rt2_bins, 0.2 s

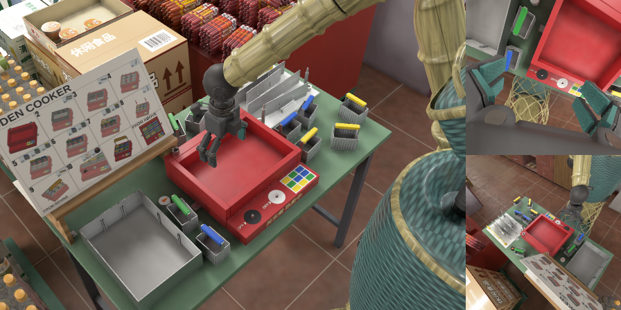R 621 11 300, 0 0 -100, 0 -100 0, 112. Base. Camera 79 664 1233, 41 -52 -75, -79 -61 0

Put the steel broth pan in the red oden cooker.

0 136 152 116 128 128 126 91 128 128 128
